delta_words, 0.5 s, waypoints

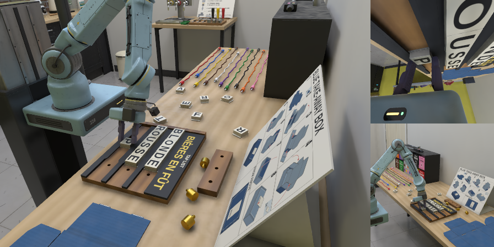R -176 431 674, -15 91 -38, 93 0 -37, 34. Base. Camera 473, -2 49 87, 100 4 0

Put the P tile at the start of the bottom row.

R right 35 down 2 away 89 tipaway 0 close 33
